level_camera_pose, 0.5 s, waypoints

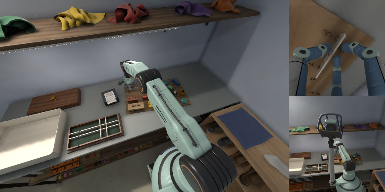R -134 720 649, -1 100 5, -17 -5 98, 23, tips 0 -20 146, 17 10 146, -17 10 146. Base. Head -19 53. Camera 765, 0 80 61, 100 0 0
R467680412499600505483495598023t500500500i500500500m500500500 B500500500 E500500

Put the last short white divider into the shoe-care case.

R466682412499600506483494598021t500502500i498499500m502499500
